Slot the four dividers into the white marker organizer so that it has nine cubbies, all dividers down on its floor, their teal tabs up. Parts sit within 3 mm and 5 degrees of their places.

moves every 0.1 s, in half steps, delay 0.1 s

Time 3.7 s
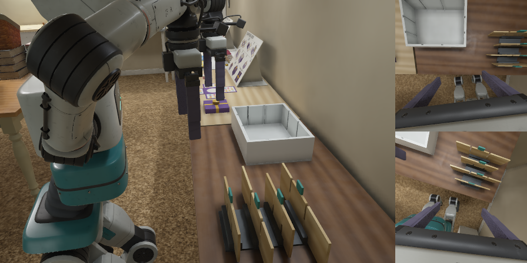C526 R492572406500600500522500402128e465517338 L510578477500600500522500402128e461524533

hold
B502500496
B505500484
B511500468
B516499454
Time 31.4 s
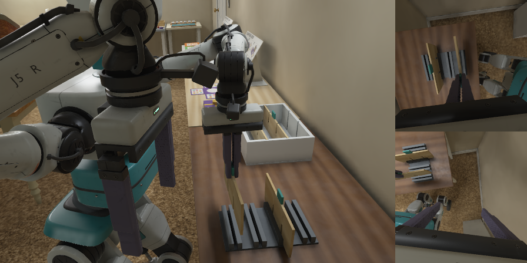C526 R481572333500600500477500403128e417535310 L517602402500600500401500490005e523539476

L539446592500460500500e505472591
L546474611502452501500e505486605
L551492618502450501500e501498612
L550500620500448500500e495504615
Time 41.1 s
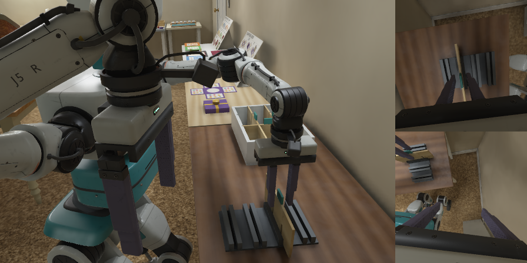C526 R481572333500600500477500403128e417535310 L546624397500600500400500494034e525554469

hold
hold
hold
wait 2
L500484500
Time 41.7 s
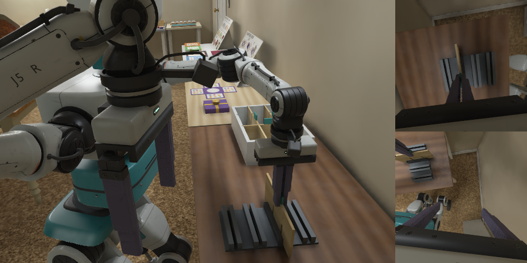C526 R481572333500600500477500403128e417535310 L546624397500600500400500494005e525554469

L500464500
L500432500
L500404504
L502392524500508500500e490444517
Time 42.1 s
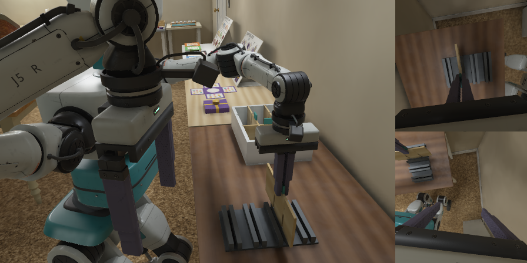C526 R482572333500600500477500403128e417535310 L546613397500600500400500494005e524551469

L504396549500516500500e497444537
L508422581502526501500e508460574
L510452610502536501500e518478603
L511478627502542501500e519496625
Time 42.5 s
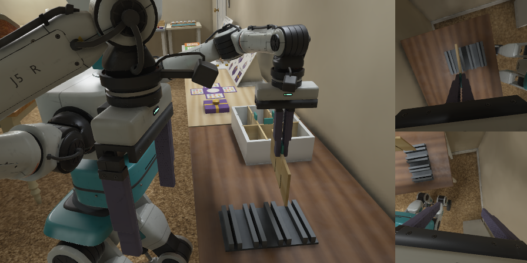C526 R481572333500600500477500403128e417535310 L547593410501600500400501510005e524540478

L513494635502546501500e513508628
L512502637502546501500e502514627
L512504637503546499500e491516622
L512502637503546499500
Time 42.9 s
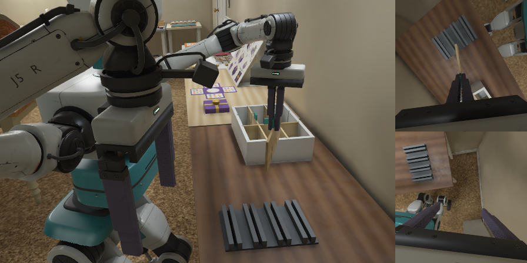C526 R481572333500600500477500403128e417535310 L550592440501600499409501542005e526540506

L512500637503544499500
L514502638503544499500
L515502636504546498500e456528602
L515502636504546498500e451524592
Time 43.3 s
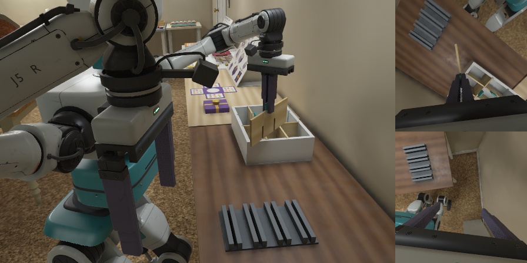C526 R481572333500600500477500403128e417535310 L552592470503600499429502571005e520546532

L514500638504546498500e446526584
L512500637504546498500e441526577
L513500635505544496500e439524568
L514500634505544496500
